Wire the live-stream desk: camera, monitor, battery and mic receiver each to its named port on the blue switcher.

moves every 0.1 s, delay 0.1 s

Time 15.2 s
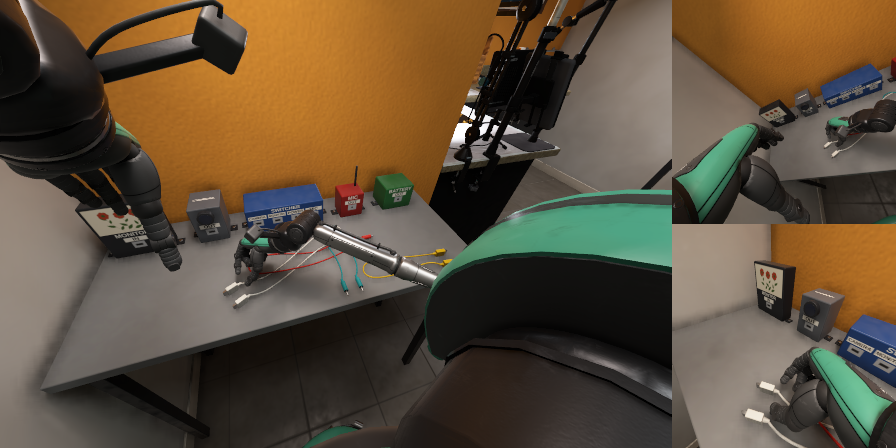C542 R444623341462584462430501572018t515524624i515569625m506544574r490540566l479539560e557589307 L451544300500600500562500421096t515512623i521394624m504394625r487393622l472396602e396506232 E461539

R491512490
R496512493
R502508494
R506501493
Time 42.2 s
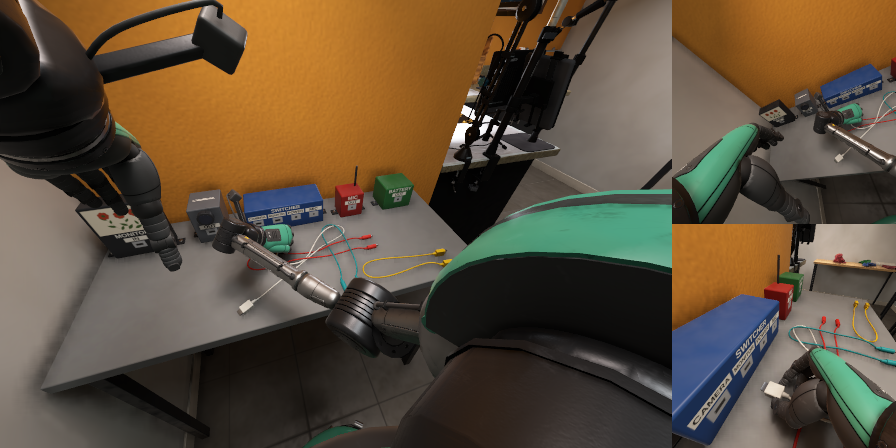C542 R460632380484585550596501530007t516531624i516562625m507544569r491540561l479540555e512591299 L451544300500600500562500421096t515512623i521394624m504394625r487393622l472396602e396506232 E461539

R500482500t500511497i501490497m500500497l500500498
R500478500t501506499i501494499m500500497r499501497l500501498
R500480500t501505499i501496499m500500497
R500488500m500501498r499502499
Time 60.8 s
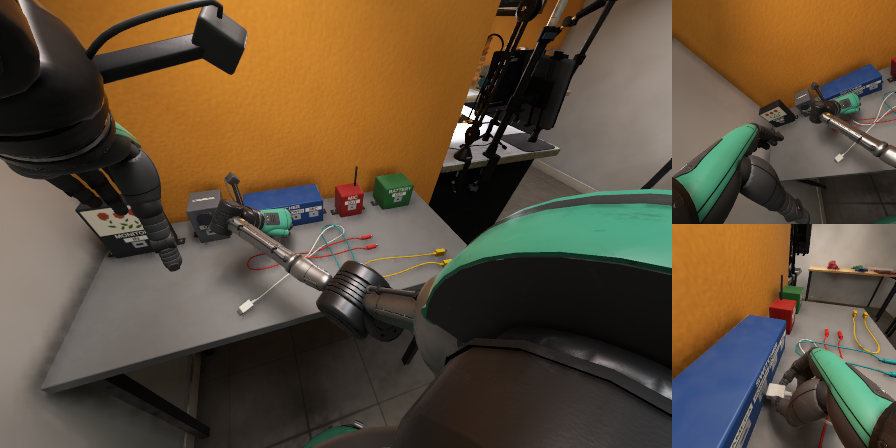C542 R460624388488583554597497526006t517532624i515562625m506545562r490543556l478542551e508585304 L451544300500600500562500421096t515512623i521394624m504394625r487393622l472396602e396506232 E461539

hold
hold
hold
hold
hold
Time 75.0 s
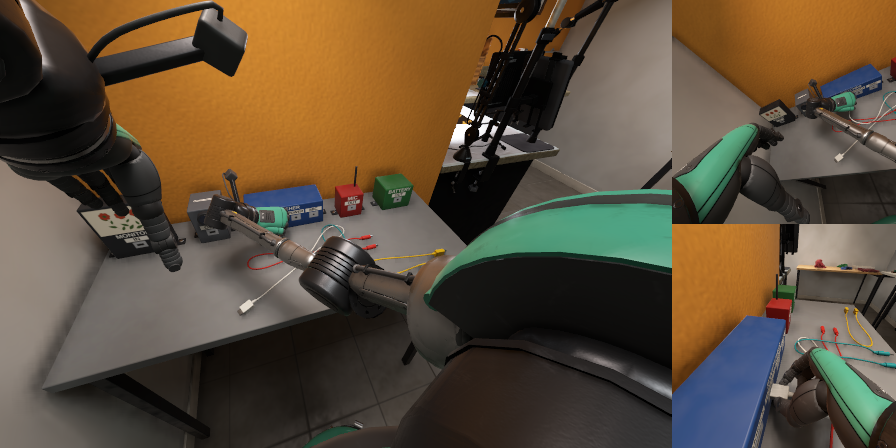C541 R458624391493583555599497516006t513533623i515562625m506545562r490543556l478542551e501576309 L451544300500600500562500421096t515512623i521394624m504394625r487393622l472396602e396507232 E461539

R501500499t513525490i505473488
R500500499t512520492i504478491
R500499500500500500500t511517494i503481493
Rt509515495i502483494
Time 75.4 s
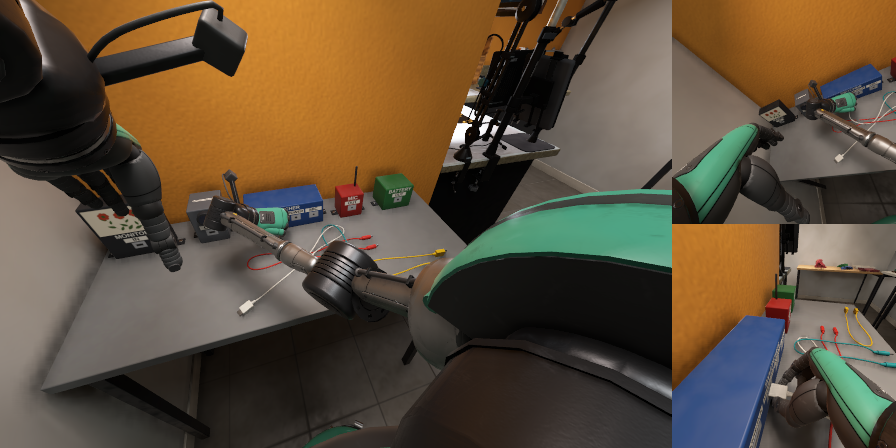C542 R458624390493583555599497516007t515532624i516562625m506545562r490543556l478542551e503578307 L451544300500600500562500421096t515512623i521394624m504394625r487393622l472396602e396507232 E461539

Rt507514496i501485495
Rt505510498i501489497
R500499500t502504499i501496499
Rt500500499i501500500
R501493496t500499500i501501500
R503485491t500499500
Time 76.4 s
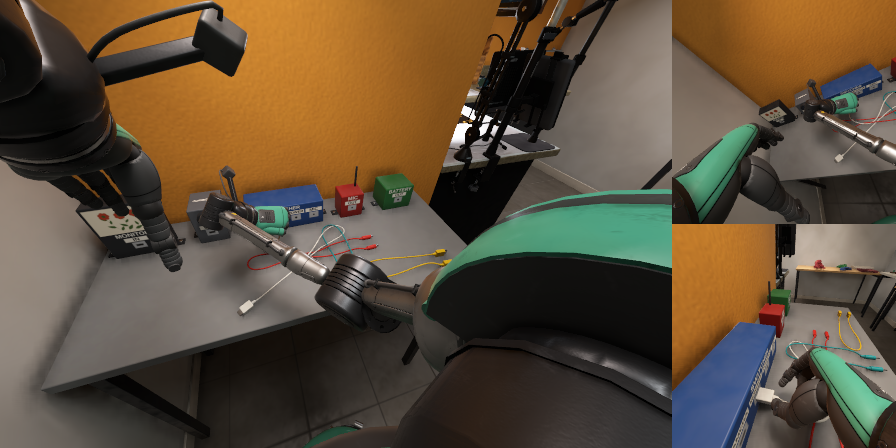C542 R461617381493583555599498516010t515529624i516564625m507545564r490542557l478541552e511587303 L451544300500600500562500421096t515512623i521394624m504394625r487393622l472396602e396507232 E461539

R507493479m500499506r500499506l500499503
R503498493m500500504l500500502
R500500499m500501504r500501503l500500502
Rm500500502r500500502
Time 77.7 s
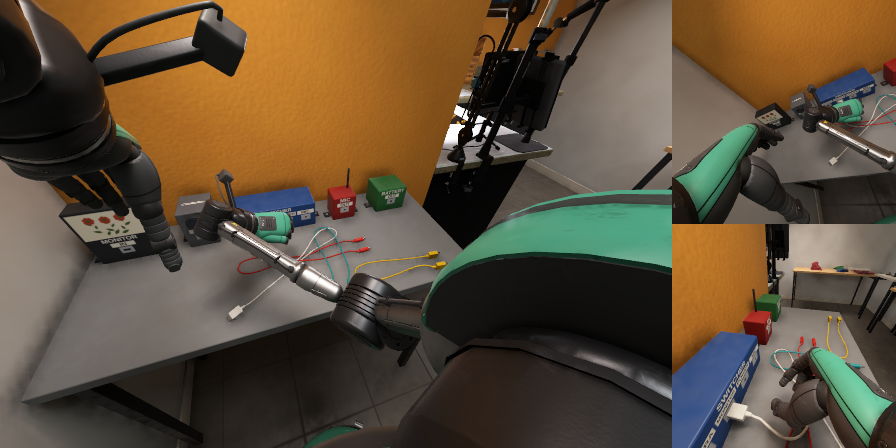C542 R464614374493583555599497517010t515529624i515565625m507544574r490540566l479539560e515590302 L451544300500600500562500421096t515512623i521394624m504394625r487393622l472396602e398507233 E461539

B497463486
B497458485
B497454483
B497450482
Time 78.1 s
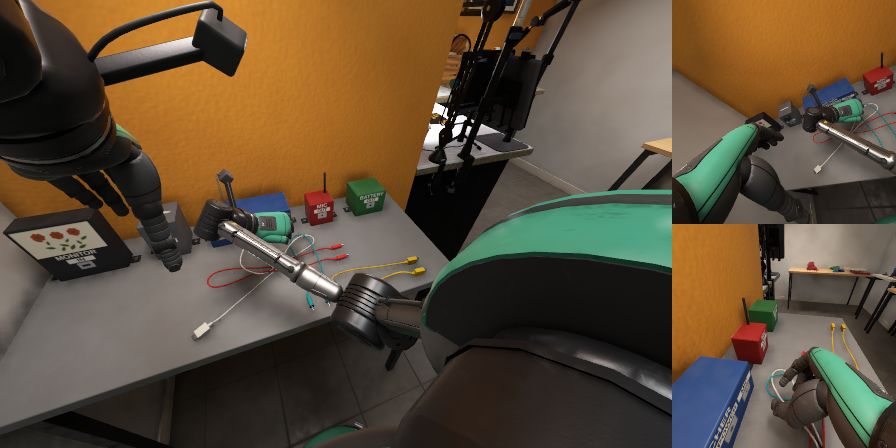C542 R464614374493583555599497517010t515529624i515565625m507544574r490540566l479539560e517590303 L451544300500600500562500421096t515512623i521394624m504394625r487393622l472396602e399507234 E461539

B496447480
B496445480
R501499500 B496443479
B495440478
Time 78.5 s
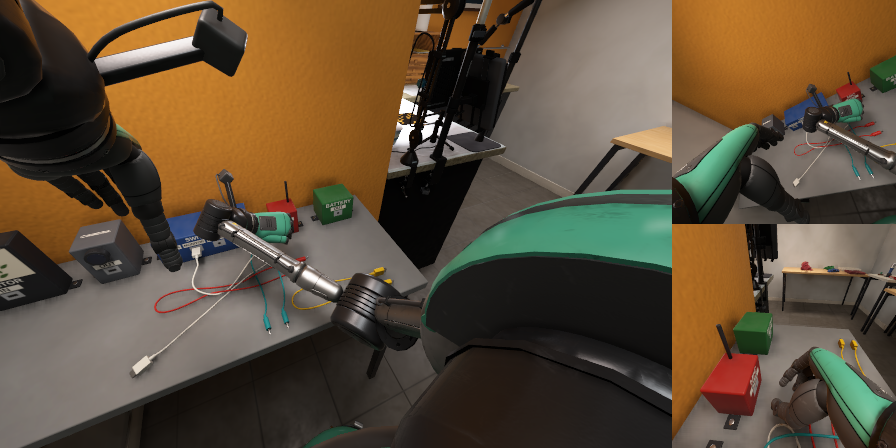C542 R464614374493583555599498517010t515529624i515565625m507544574r490540566l479539560e517590303 L451544300500600500562500421096t515512623i521394624m504394625r487393622l472396602e399507234 E461539

B495439477
B495438477
B496438477
B496438478
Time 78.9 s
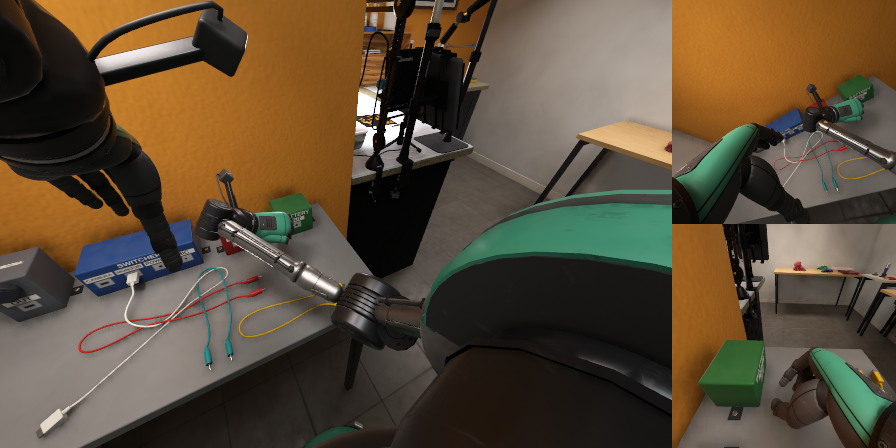C542 R464614374493583555599498517010t515529624i515565625m507544574r490540566l479539560e517590303 L451544300500600500562500421096t515512623i521394624m504394625r487393622l472396602e399507235 E461539

B496440478
B495441478
B495443479
B496445480
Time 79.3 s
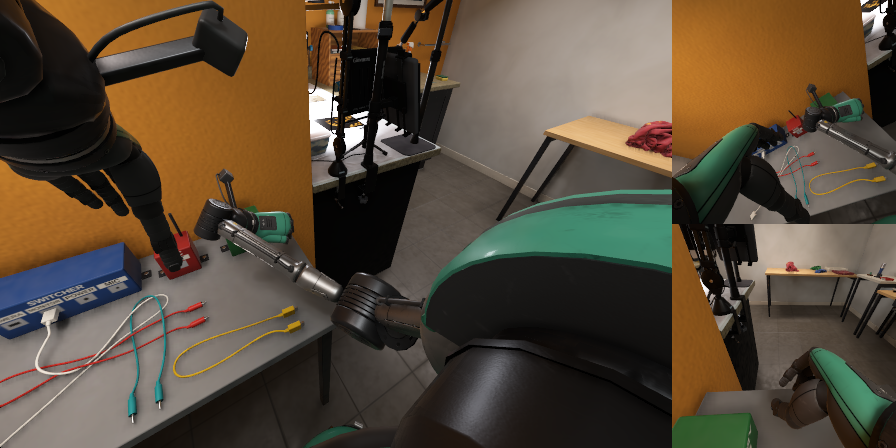C542 R464614374493583555599498517010t515529624i515565625m507544574r490540566l479539560e517590302 L451544300500600500562500421096t515512623i521394624m504394625r487393622l472396602e399507234 E461539

B497448481
B497451482
B497455483
B497459485
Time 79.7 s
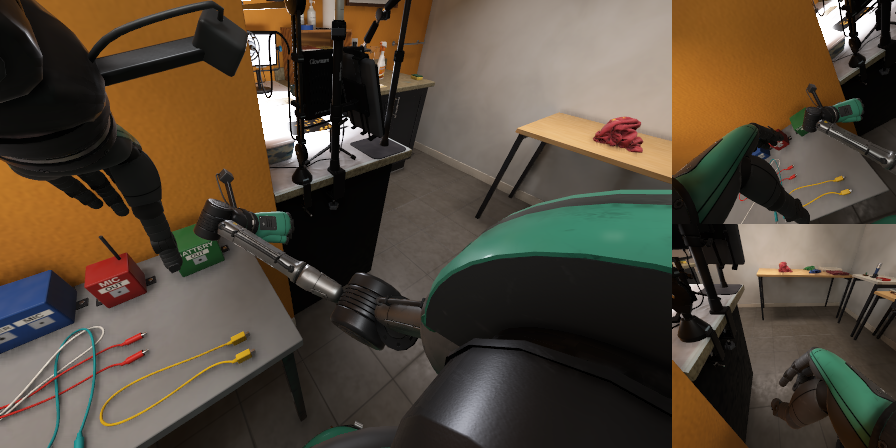C542 R463614374492583555599498517010t515529624i515565625m507544574r490540566l479539560e516590302 L451544300500600500562500421096t515512623i521394624m504394625r487393622l472396602e398507233 E461539

B497464487
B498469488
B498474490
B499479492
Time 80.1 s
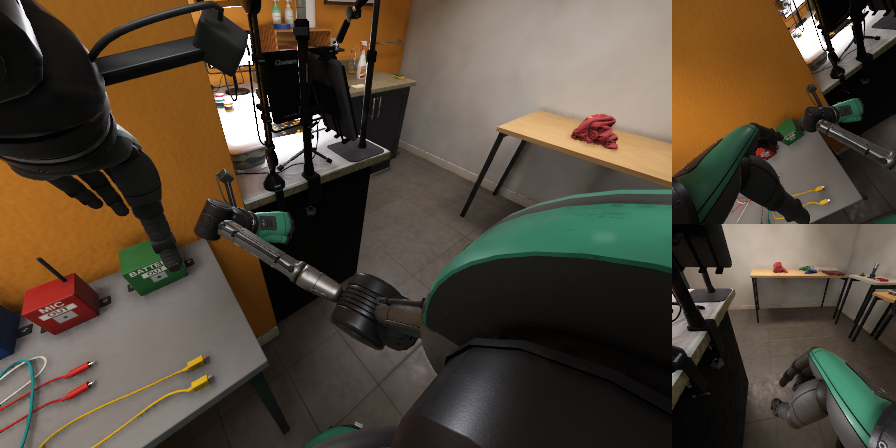C542 R463614374492583555599498517010t515529624i515565625m507544574r490540566l479539560e514590302 L451544300500600500562500421096t515512623i521394624m504394625r487393622l472396602e397507233 E461539

B499485495
B500491497
hold
hold
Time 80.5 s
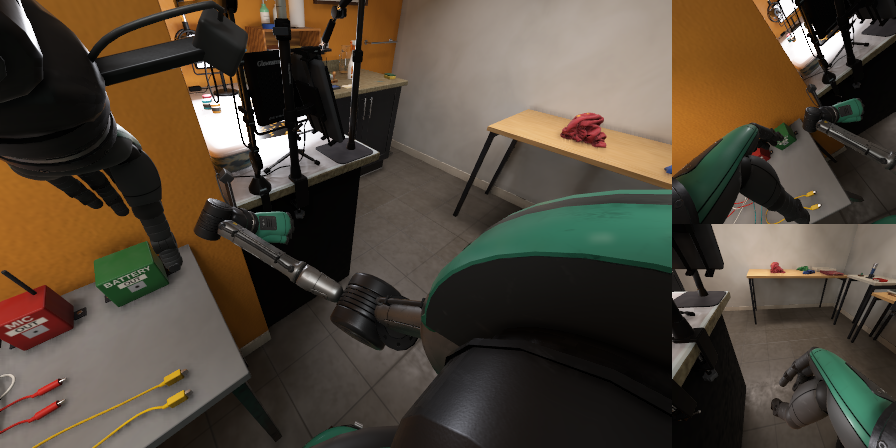C542 R463614374492583555599498517010t515529624i515565625m507544574r490540566l479539560e513590301 L451544300500600500562500421096t515512623i521394624m504394625r487393622l472396602e396506231 E461539

hold
hold
hold
hold
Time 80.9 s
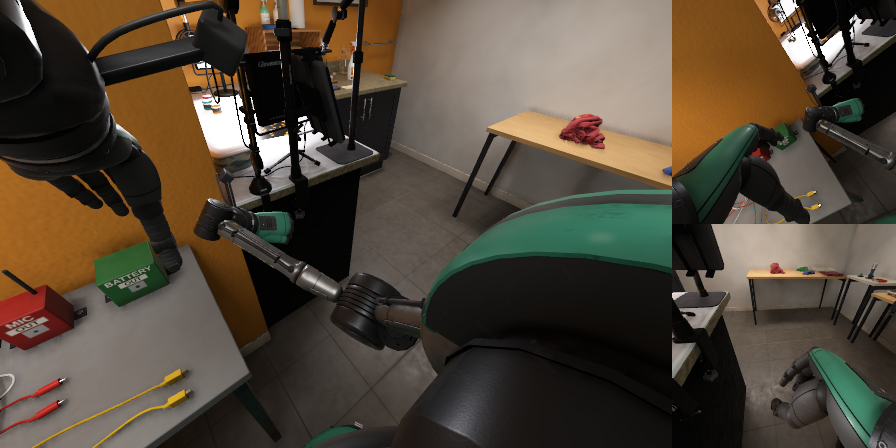C542 R464614374493583555599497517010t515529624i515565625m507544574r490540566l479539560e514590301 L451544300500600500562500421096t515512623i521394624m504394625r487393622l472396602e396507232 E461539

E506500
E525499
E554499
E587498
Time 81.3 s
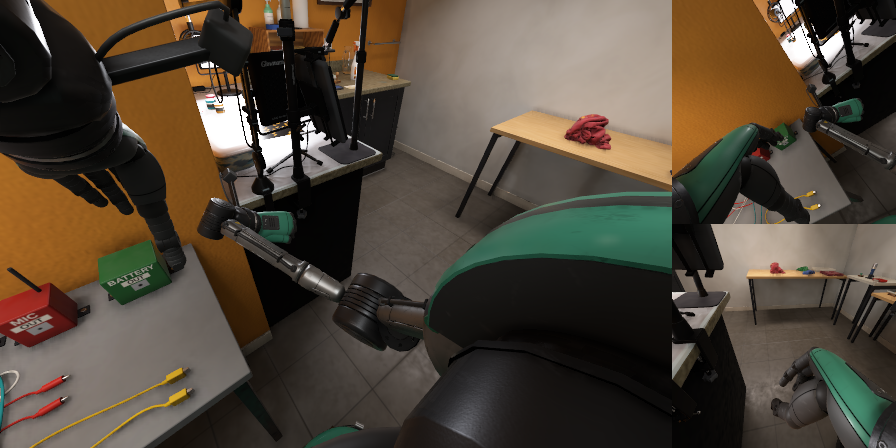C542 R471614375495583555599498512010t515529624i515565625m507544574r490540566l479539560e517590300 L455544302500600500558500418096t515512623i521394624m504394625r487393622l472396602e396507237 E464539

E616497
E639497
E654496
E660496
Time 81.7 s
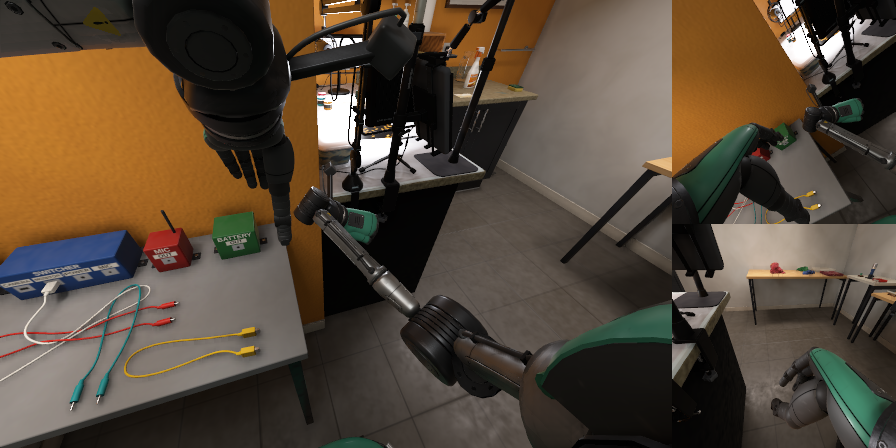C541 R543614370522583551593498464010t515529624i515565625m507544574r490540566l479539560e549590282 L494544313500600500513500401096t515512623i521394624m504394625r487393622l472396602e412507283 E492539

E656496
E642497
E619498
E589498
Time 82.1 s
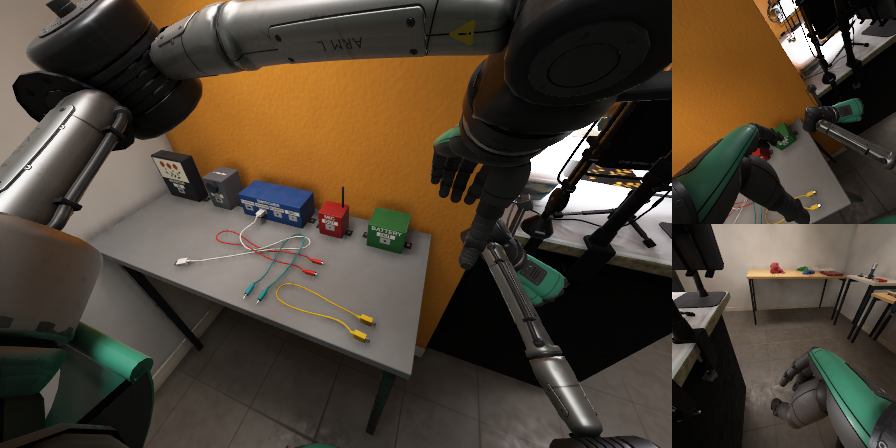C540 R620615314548583527553498415010t515529624i515565625m507544574r490540566l479539560e571590240 L546545298500600500450500413096t515512623i521394624m504394625r487393622l472396602e463507323 E529538

E554499
hold
hold
hold
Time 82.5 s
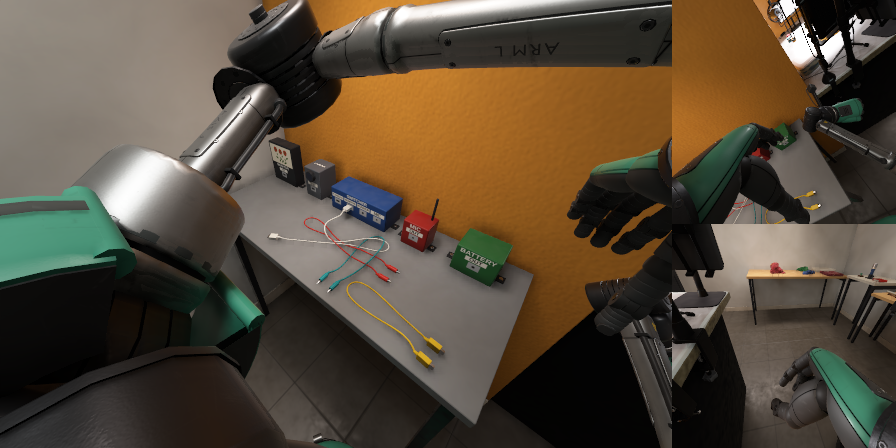C540 R636615283553583515531498405010t515529624i515565625m507544574r490540566l479539560e572591222 L561545284500600500431500428096t515512623i521394624m504394625r487393622l472396602e486507329 E543538

hold
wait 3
L500500500499500500500
L499502498497499501500
L497505496494499501500e497502502
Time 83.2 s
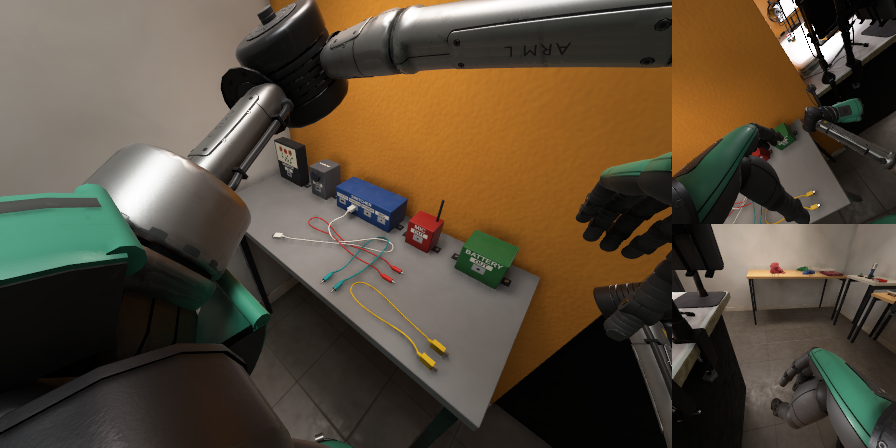C540 R637615281553583515530498405010t515529624i515565625m507544574r490540566l479539560e572591222 L562545283500600498431498428096t515512623i521394624m504394625r487393622l472396602e487508329 E543538

L496507494491498502500e496503503
L495509492487497503500e494503504
L494510489483495504500e494504504
L493510487480494504500e491506506
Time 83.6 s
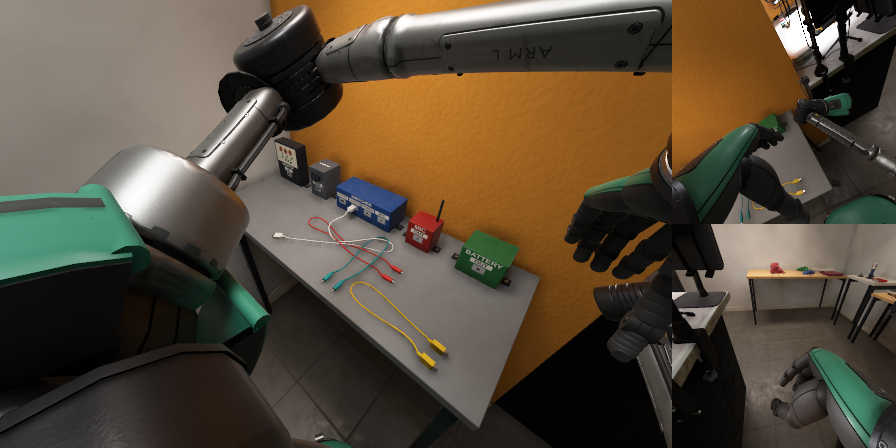C540 R637615281553583515530498405010t515529624i515565625m507544574r490540566l479539560e572591222 L560549279496598480434482427096t515512623i521394624m504394625r487393622l472396602e485509331 E543538

L491510484476492505500e489508507
L491507481473490506500e487508508
L491504479470488507500e486509508
L492499478467486508500e485510508
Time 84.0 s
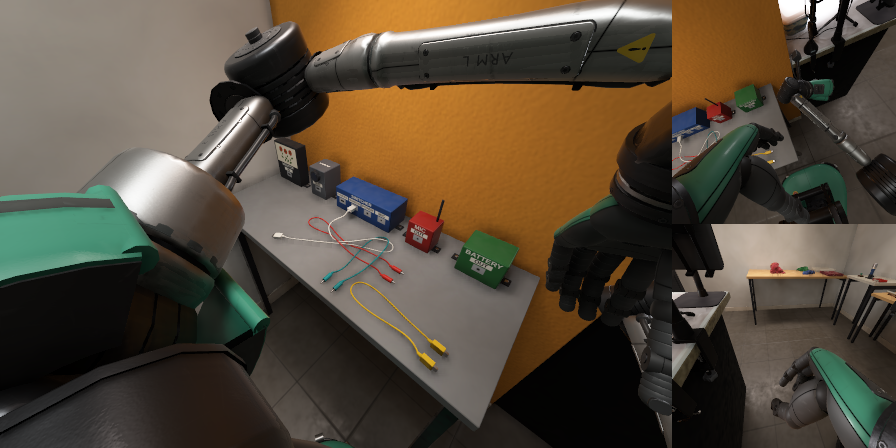C540 R637615281553583515530498405010t515529624i515565625m507544574r490540566l479539560e572591222 L556552269493582444448449432096t515512623i521394624m504394625r487393622l472396602e480512333 E543538

L493492477463483509500e483511508
L496485478461480511500e483513508
L499478482459478513500e481514508
L504472488456475515500e479513507
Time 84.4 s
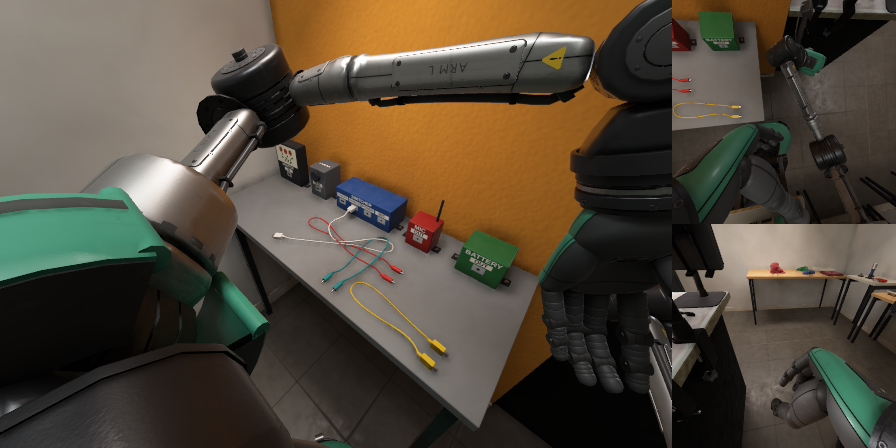C540 R637615281553583515530498405010t515529624i515565625m507544574r490540566l479539560e572591222 L554544259505540408475411461096t515512623i521394624m504394625r487393622l472396602e473517337 E543538

L509465497454473516500e478514506
L514461507453471518500e477514506
L519458519452470521500e477513505
L522460533450469523500e476512503
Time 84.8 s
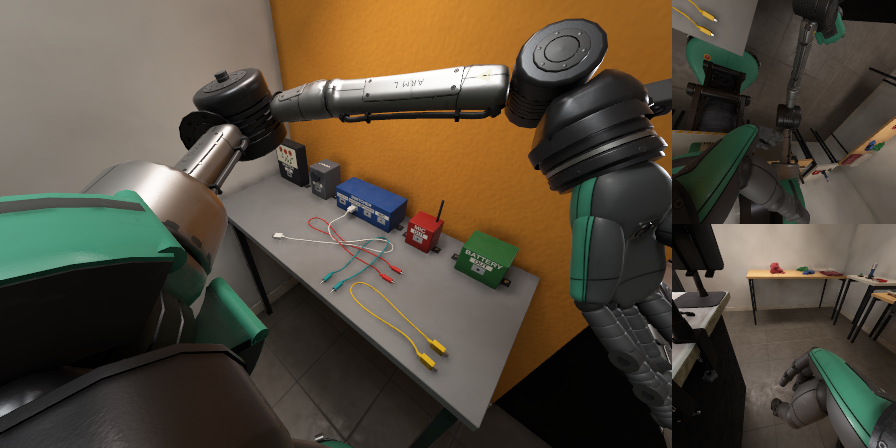C539 R637615281554583515530498405010t515529624i515565625m507544574r490540566l479539560e572591222 L561526261542482411506403523096t515512623i521394624m504394625r487393622l472396602e464523339 E543538

L525467547448469524500e474517503
L525471561447469525500e474513501
L523483572447470526500e474514500
L519494580446471526500e472514499
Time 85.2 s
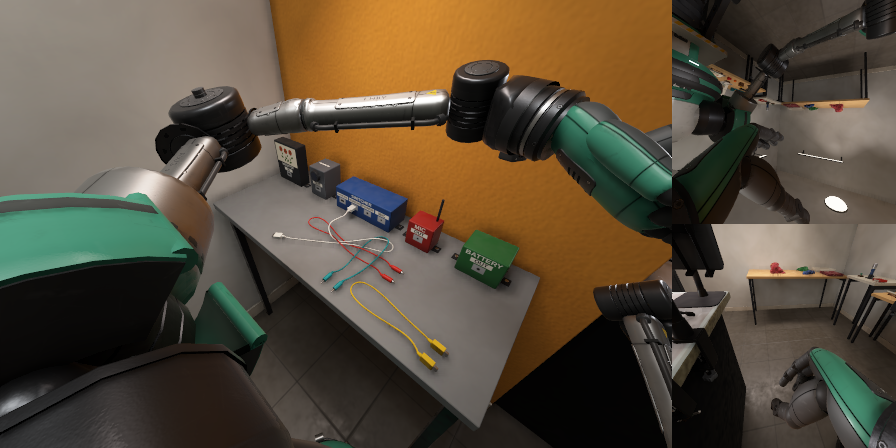C540 R637615281553583515530498405010t515529624i515565625m507544574r490540566l479539560e572591222 L574513287584458466511451587096t515512623i521394624m504394625r487393622l472396602e453528340 E543538

L513507585445471527500e474512497
Re500500500 L505520588445472526500e473511496
L496531587445473525500e474510495
L487544585445473524500e474510494
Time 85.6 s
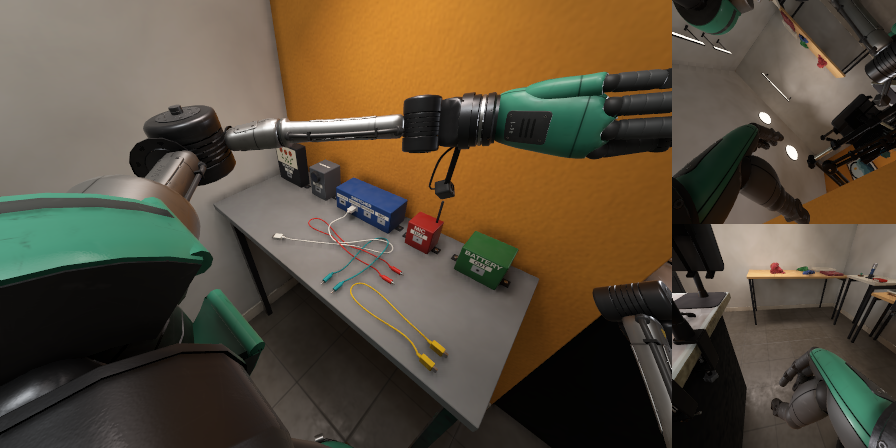C539 R637615281553583515530498405010t515529624i515565625m507544574r490540566l479539560e572590222 L578520321597488520482518597096t515512623i521394624m504394625r487393622l472396602e445531339 E543538

L477548582447472523500
L466555575448472523500
L457558563449472521500
L451557550451473519500
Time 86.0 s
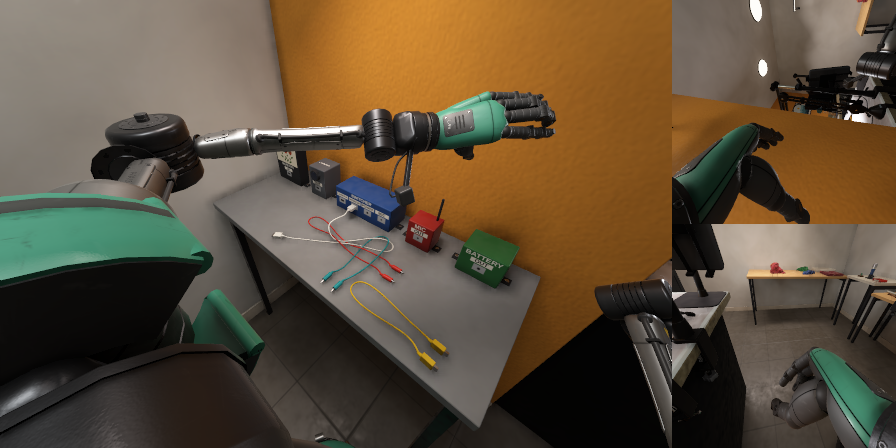C540 R637614281553583515530498405010t515529624i515565625m507544574r490540566l479539560e572591222 L565546358573554542433564537096t515512623i521394624m504394625r487393622l472396602e430533335 E543538

L449556536453476517500
L449550523456478515500
L451544512459480513500
L455538504462482511500
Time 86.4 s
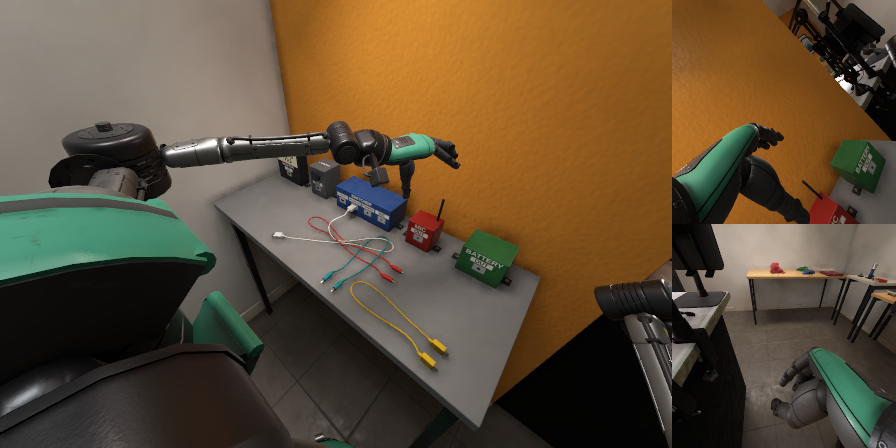C540 R637614281553583515530498405010t515529624i515565625m507544574r490540566l479539560e572591222 L543569368547587513417549473096t515512623i521394624m504394625r487393622l472396602e420534329 E543538

L460531498466484509500
L465525494470486508500
L470520492474489507500
L475514491478491506500
